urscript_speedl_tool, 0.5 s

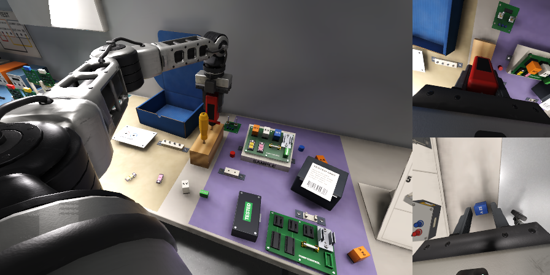R 534 480 69, 21 98 -2, -13 0 -99, 43. L 24 352 589, -1 100 0, 94 1 -34, 42. Base. Head 48 40. Camera 1344, 0 64 77, 100 0 0

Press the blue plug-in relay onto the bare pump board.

speedl(in_tool([0.000, -0.001, 0.002, 0.00, 0.00, 0.00]), a=5) # right
rq_move(249) # right
speedl(in_tool([0.000, 0.000, 0.000, 0.00, 0.00, 0.00]), a=5) # left
rq_move(181) # left
set_base([0.000, 0.000, 0.000])
set_head([0.00, 0.00])
